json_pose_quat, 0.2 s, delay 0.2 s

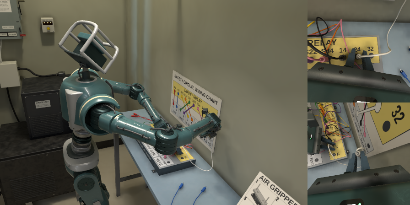R 596 -257 1074, 33 56 -76, 94 -10 33, 12. L 506 -150 919, 56 -14 -82, -25 -97 0, 21. Base. Camera -130 -1184 1774, 37 83 -42, 92 -39 3
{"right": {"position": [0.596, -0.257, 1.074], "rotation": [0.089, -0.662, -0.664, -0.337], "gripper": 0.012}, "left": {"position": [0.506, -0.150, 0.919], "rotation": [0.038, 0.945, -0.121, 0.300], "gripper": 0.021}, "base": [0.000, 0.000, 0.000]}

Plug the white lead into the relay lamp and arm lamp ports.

{"right": {"gripper": 0.000}, "left": {"position": [0.503, -0.149, 0.923], "rotation": [0.038, 0.945, -0.121, 0.301]}}
